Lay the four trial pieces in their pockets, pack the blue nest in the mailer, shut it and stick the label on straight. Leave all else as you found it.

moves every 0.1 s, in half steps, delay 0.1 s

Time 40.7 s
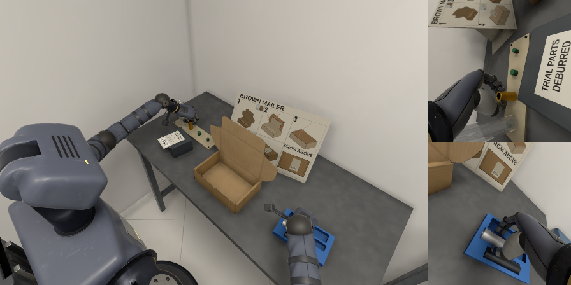C546 R570707343500600501562500578036t514522624i524573625m506573625r490541558l478541553e542660244 L463701487503591542400501505019t515469624i523435625m506435625r490459557l479459552e379672421

Rt501496500r500500502l501498505
Rr500500502 L500486500r499499499
Rr500500502 L500462500
Rr500500502l500500502 L502444491500502500500
Rt501497501r500500502 L509438474500506500500
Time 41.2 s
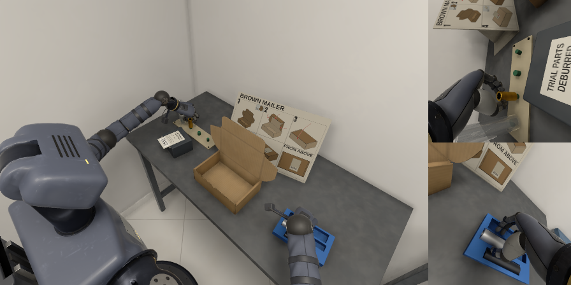C546 R570707343500600500562500578038t515520624i524573625m506573625r490541563l479539559e542660244 L463696487503591542400501505019t515469624i523435625m506435625r490458556l478458551e379671422

R498482499502500501500t501492501i500505500m500505500r500500502 L515440450500512500500
R494452501503500503500t501491501r500500502 L522440428500518500500
R484440510506502508500t500495500m500503500 L529442413500522500500
R468448520515502517500t499501500 L530444409500522500500
R456462529522502523500 L532446410500522500500
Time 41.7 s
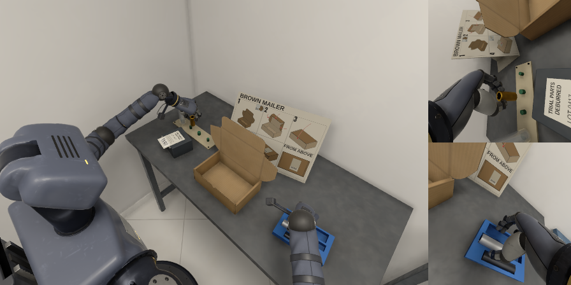C546 R567697345495600504563499578050t516513625i524578625m506578626r490541566l478539560e543658244 L469680470509591542402500520019t516469624i523435625m506435625r490458556l478458551e378668423

R451470532525504526500t499503500 L533446408500522500500
R448472532526504529500 L532448407500522500500
R447472534526504529500 L532452407497524500500
R447472534527502527500 L533458406497524500500t499492498m499505498
R447474534527502527500 L534464401500522500500
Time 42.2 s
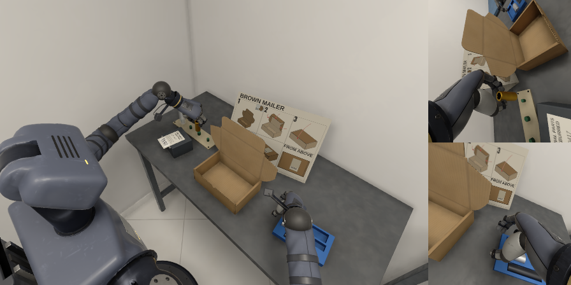C546 R553689355472592528566497575047t515516625i524578625m506578626r490541566l478539560e542660243 L478667445517591539408500540019t516469624i523435625m506435625r490458556l478458551e383665425

R448474532526504529500 L534472401500522500500
R448474532526504529500e496512502 L535476400500522500500
R447476534526504529500e496514502 L535480397498522499500t501491497i500505499
R445476536527504527500 L535482397498524499500
R444476534527502527500 L536484398499524502500
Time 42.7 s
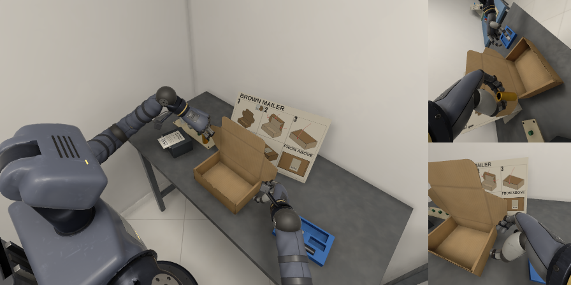C546 R538681365452572550569496572047t515516625i524578625m506578626r490541566l478539560e541663244 L487660417525590535419500558018t515469624i524436625m506436625r490458556l478458551e395665425

R447476534525502526500 L536484398499522502500
R447476534526504529500 L527486419498518499500
R445476536526504529500 L512492460
R443476536527504527500
R441476537527504527500 L497500503500500500500
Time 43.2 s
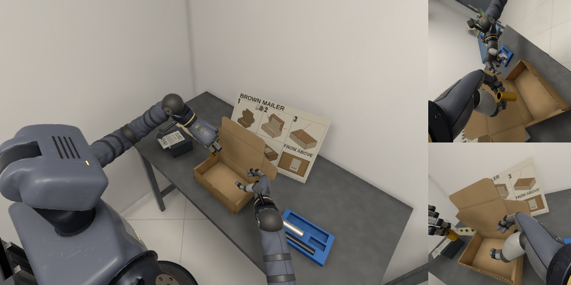C546 R523673375439544566572497569047t515516625i524578625m506578626r490541566l478539560e538673248 L494657398530591530428500569018t515469623i524436625m506436625r490458556l478458551e408664423

R444476537527504527500
R445476536525502526500
R444478534524502527500
R441478537526504529500
R455482530521504522500
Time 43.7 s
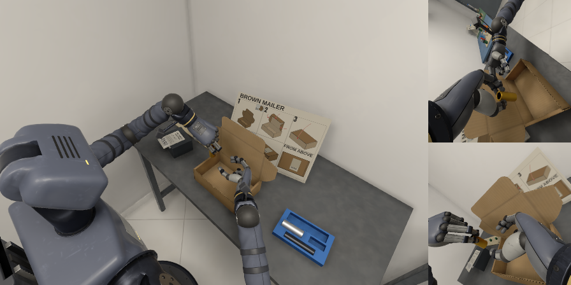C546 R507666385434510574574499567047t515516625i524578625m506578626r490541566l478539560e527692259 L494657398530591530428500570018t515469623i524436625m506436625r490458556l478458551e408664423

R479492514
hold
hold
hold
R482498519503500500500t500502499i500499500m500499499
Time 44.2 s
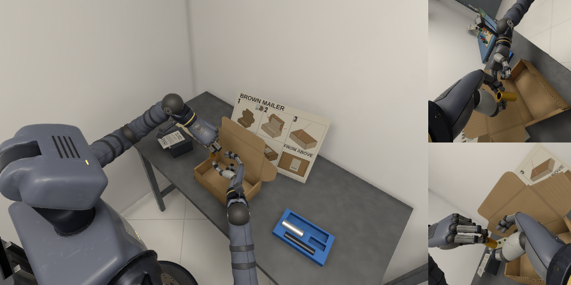C546 R503664388434500575575500566047t515516625i524578625m506578626r490541566l478539560e518700264 L494657398530591530428500570018t515469623i524436625m506436625r490458556l478458551e408664423

R467498538t501507499i499497500m500497499r500500499l501500499
R462498544504500501500t500501500i500499500m500499500r500499500l501500500
R466496539506500499500t500505500i500498500m500498500l500500499
R478498524t500500501i500498500r500500501l500500501
R492498506t500503500l500500499
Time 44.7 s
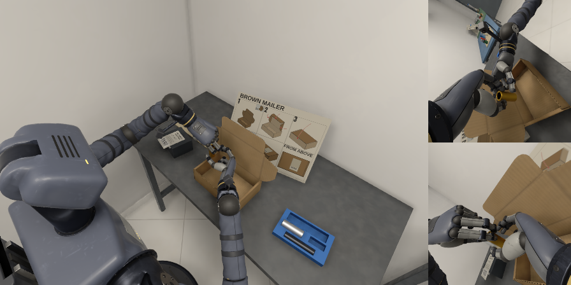C546 R495663398434498575575497566040t515521624i524576625m506575625r490540566l479539559e511705274 L493657398530591530428500569018t515469623i524436625m506436625r490458556l478458551e408664423

Rt500499500l501500500
Rt500504499i500496500m500497500
Rt500511500i500488500m500489501
Rt500511500i500488500m500489500 Lt500492498m501505498
Rt500501500i500498500m500498500
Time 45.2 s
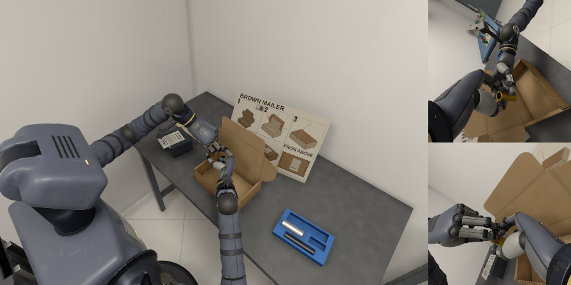C546 R495663398434498575575497566024t515528625i524566626m506568626r490540566l479539559e510706276 L494657398530591530428500570018t515469623i524436625m506436625r490458556l478458551e408664423

Rt500504498i500499499m500500499r500500499l500500499
Rt501509497i499497498m500498498r500500497l500500498
Rt501511497i499495498m500495498l500500497 Lt500493499i499504499m500504499
Rt501509498r500500497 Lt500498500i500501500m500501500
Rr500500497l501500497 Lt500501500i500499500m500499500
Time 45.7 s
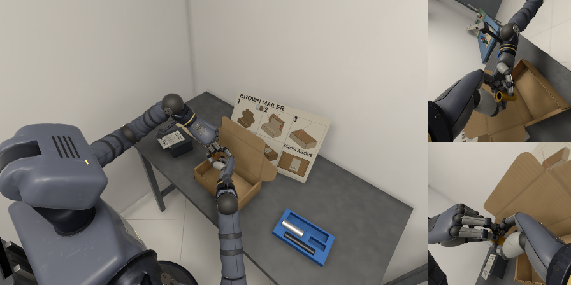C546 R495663398434498575575497566021t515530624i523565625m506566624r490540563l479539557e510706276 L494657398530591530428500570019t515470624i524436625m507436625r490458556l478458551e408664423

Rr500500497 Lt500502500i500498500m500498500
Rt501509498r500500497l501501498 Lt500503500i500497500m500497500
Rr500500497l500500498 Lt500504500i500496500m500496500
Lt500507500i500494500m500494500r500500503l500501501
Rr500501498l500501498 Lt500506500i500495500m500495500r500501504l501502505
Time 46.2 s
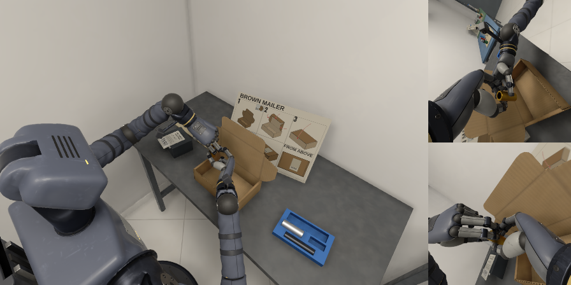C546 R495663398434498575575497566021t515530624i523565625m506566624r490540559l479540554e510706276 L494657398530591530428500570026t515473624i524432625m507432625r490458556l478458551e408664423

Lm500496500r500502507l500501504
Lt500502500l500501502
Rr499501499l500501499 L499496502t500504500i499496500m500497500r500499503l500500502
L497470507500498500500t500509500i499491500m500492500r500500502
R505502497498500499500 L491448521500494500500r500500502
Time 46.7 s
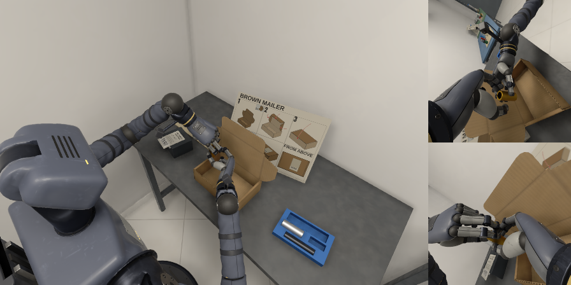C546 R495663398434498575575497566021t515530624i523565625m506566624r490541557l479541551e510706276 L493656399529591530428500569041t515481624i524425625m507425625r490459564l478460556e408663423

R537512473489498488500r500501499 L477466551500488500500l501500502
R570522449479496478500e598430427 L464500582500480500500
R585526437475496474500e607404412 L459518598500476500500
R585526437475496474500 L456520601500476500500l500500501
R586526438475496474500 L456520601500478500500
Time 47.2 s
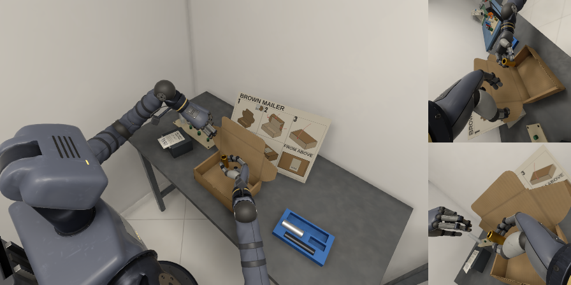C546 R510669387434519572573496568021t515530624i523565625m506566624r490542556l479541551e526693263 L486653418525591534418500557054t515488624i523418625m507418625r490459566l479460558e400660426

R586528438475496474500 L456518601500476500500
R584528437476496473500 L456518601502476501500l501501501
R585528437473496473500 L458518600502476501500
R583528439473496473500 L456520598500476500500
R584528442475496474500 L455518600500476500500
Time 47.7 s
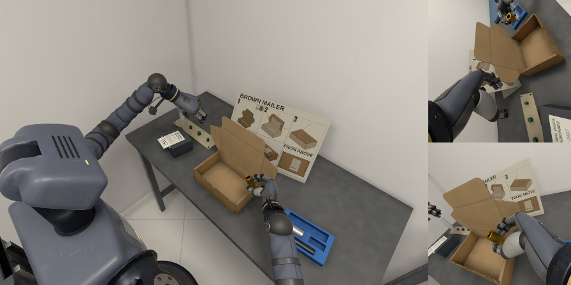C546 R533678369441552562570495571021t515530624i523565625m506566624r490542556l479541551e539668244 L474658445516591539407500538054t515488624i523418625m507418625r490459566l479461560e385661427

R584530442475496474500 L456520601502476501500
R585528440475496474500 L459518601503476500500
R583530439475496474500 L458518600501476498500
R582530440474496471500 L458518600500476500500
R582528440474496471500 L458520600502476501500
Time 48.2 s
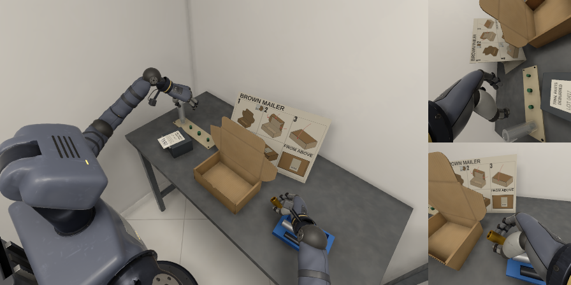C546 R556687352454577544566496575021t515530624i523565625m506566625r490542556l479541551e540658236 L462663473507591541401501516054t515488624i523418625m507418625r490459566l479461560e378660426

R582530440475496474500 L458518600502476501500
R582532440475498474500 L458518600500476500500
R581532442473498473500 L460518594501478498500
R581530442473496473500 L476510558503486500500
R575528445476496475500 L492502519
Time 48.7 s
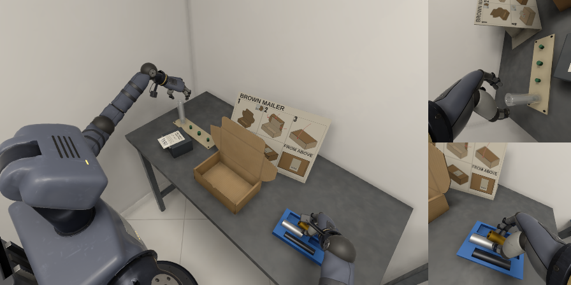C546 R579696335475594522563499577021t515530624i523565625m506566625r490542556l479541551e540654234 L450669499498591541400501495054t515488624i523418625m507418625r490459566l479461560e380657427

R546518465487498484500
R516506487495500493500
R501498498
hold
hold
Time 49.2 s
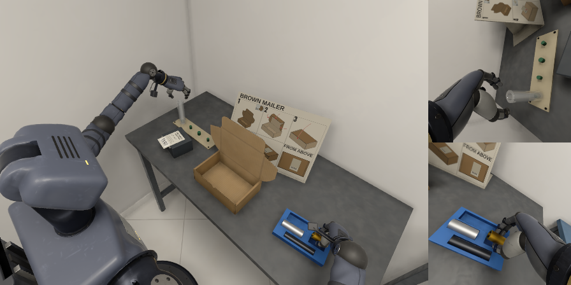C546 R588700329484598513562500578021t515530624i523565625m506566625r490542556l479541551e540654234 L450668500498591542400500494054t515488624i523418625m507418625r490459566l479461560e380657428

L501500498
hold
L501498498
hold
hold
hold
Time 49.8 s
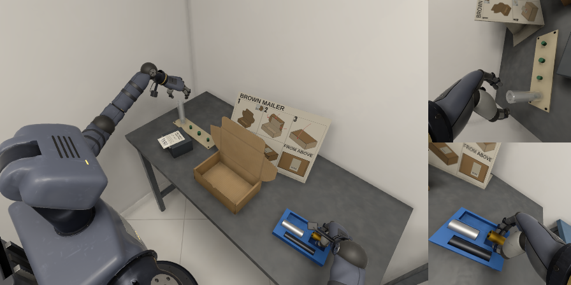C546 R588700329484598513562500578021t515530624i523565625m506566625r490542556l479541551e540654234 L451668500498591542400500495054t515488624i523418625m507418625r490459566l479461560e380657428

R499516502497498495500 L500522500t501497500i500501500m500501500
R496532502493498489500e502502504 L500542500t501493500i500503500m499503500r500500499l500499499
R497530500494498492500e500500500 L499552502t500498500i500501500m500501500r500501500
R501516498 L499546502t500495500i500503500m500503500r500500499l500500499
R504510498498500499500 L498528499t500494500i500507500m500507500r500500501l500500501
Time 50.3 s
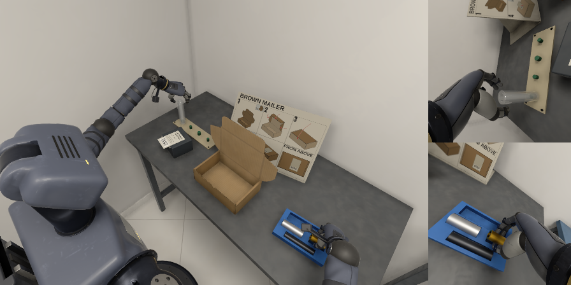C546 R588705329488599509561500579021t515530624i523565625m506566625r490542556l479541551e540654235 L451675500498591542400500495048t515484624i523420625m506420625r490460565l479461559e379660427

R503508497498500496500 L498508499500502500500t500489500i500512500m500512500
R501504498495500493500 Li500511500m500511500
R497502500492500488500 Lt500497500i500501500m500501500l500500499
R496500502489500486500 Lt500493498i500500499m500501498r500500497l500500498
R496500502489500486500 Lt501489497i500502499m500503498l501500497
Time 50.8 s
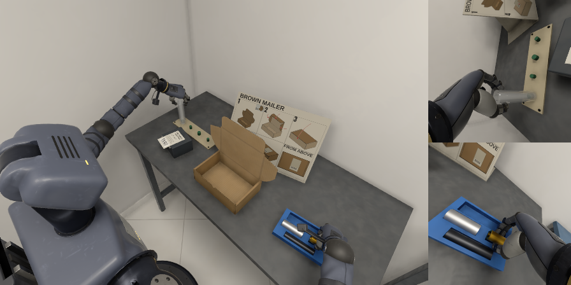C546 R588707329495600504561500579021t515530624i523565625m506566624r490542556l479541551e540655235 L451679500498591542400500495031t515476624i523430626m506429625r490460566l478461559e378661426

Lt501492498i500504499r500500497
R499500502t500507498i500497500m500497499 Lt500492499i499506499m500506499r500500497l501499498
Rt500502500i500499500m500499500 Ll501499498
Rt500499500i500501500m500501500 Lt500491498r500500497l500500498
Rt500498500i500502500m500502500 Lt501489497i500505499m499506498l500500498
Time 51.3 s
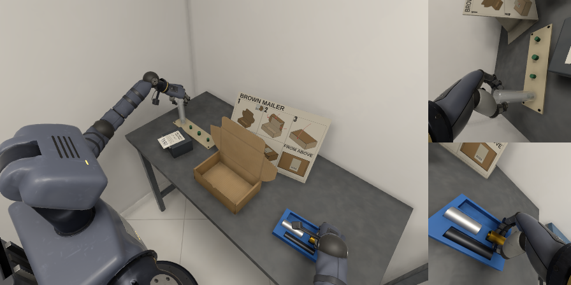C546 R588707329500600500561500579022t515529624i524566625m506567625r490542556l479541551e541655236 L451679500498591542400500495029t515475624i523431625m507430625r490460561l479460555e378661426

Rt500496500i500503500m500503500 Lr500499497l500500498
Ri500502500m500502500
Lr500499498l500499498
R500500497498500499500i500499500
L500494500r500499498l500499498
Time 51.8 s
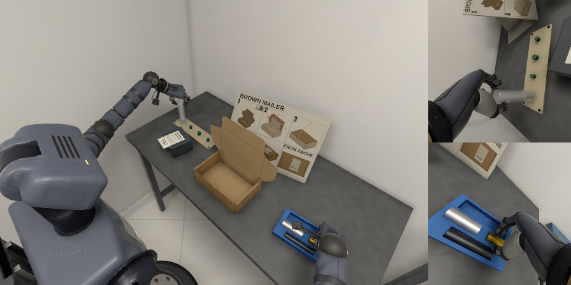C546 R588707329500600500561500579028t515526624i524568625m506569625r490542556l479541551e541655236 L451679500498591542400500495029t515474624i524431625m506430625r490459558l478459553e378661426

R500500500t500498500i500500499r500499501l500499501 L500474500
Ri500501500r500499502 L501452496
Ri500501500l500500502 L508444481500504500500
R500494500t500495500i500505500m500505500r500498503l501498503 L516446461500508500500
R496468502502500501500t500487500i500513500m500513500r500499506l501499505 L526452436500514500500
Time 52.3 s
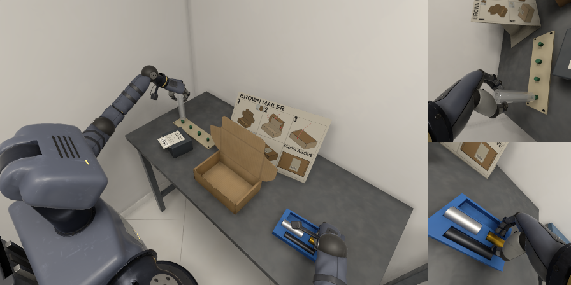C546 R588707329500600500561500579030t515524624i524569625m506570625r490541558l478541553e541655236 L452670497499591542400500497028t515474624i524431625m506430625r490458556l478458551e379658427

R488442506506500505500l500499503 L534456414500520500500
R469442519513502513500l500500502 L539460405500524500500
R449458534519504521500i500503500r500500502l500500502 L540460403500524500500
R439468543524502525500r500500502 L540460403500524500500e507492503
R435474545524502527500r500500502l500500502 L541460405497522500500
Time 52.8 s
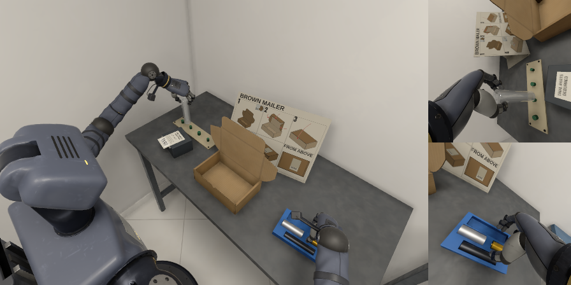C546 R580695335489599511563498578056t515512624i524582625m506582625r490540564l479539558e541653235 L462658474507590542401500517028t515474624i524431625m506430625r490458556l478458551e379658427

R432474545526504529500t500499500 L540462403497522500500
R431474544526504529500 L541466402500524500500
R433474544526504529500 L540472403500524500500
R432476545526504529500e499506502 L541478402498524499500
R432476545526502529500 L541486402497524500500
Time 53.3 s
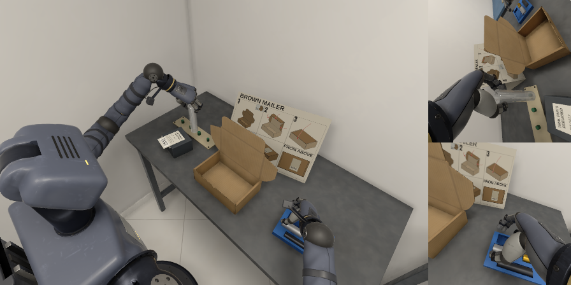C546 R560687348466587534566497575057t515511624i524582625m506582625r490540566l478539559e540655235 L473649447516590540407500537028t515474624i524431625m506430625r490458556l478458551e385656428

R432476545527502527500 L542492400499522502500
R432478545527504527500 L544494399500522500500
R432476545526504529500 L542494398498524499500
R432476545526504529500 L541498399498524499500
R431478547526504529500 L542498400500522500500
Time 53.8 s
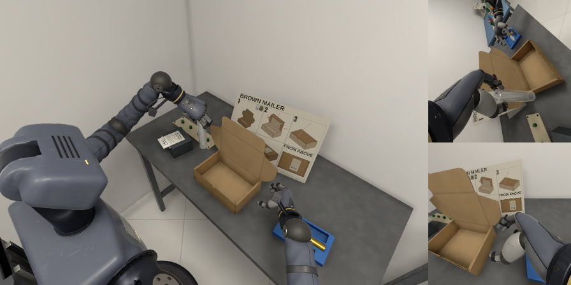C546 R541680361447565554569496572057t515511624i524583625m506582625r490540566l478539559e540660238 L484648420524591535418500557028t515474624i524431625m506430625r490458556l478458551e397657427

R429478546527504527500 L544498399500522500500
R429478546527502527500 L540496406500522500500
R429478546526502529500 L524498442498514499500
R431478547526504529500 L506498479
R427478549526504529500 L497500500
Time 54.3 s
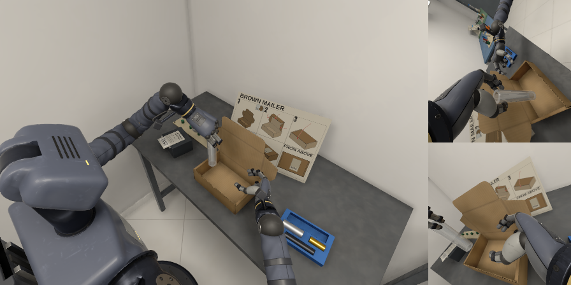C546 R522673375436534568572497569057t515511624i524583625m506582625r490540566l478539559e537672245 L494647398529591531428500569028t516474624i524431625m506430625r490458556l478458551e412657424

R427478549527504527500
R430478549527504527500
R435480545524504527500
R459488526515502517500
R485496509
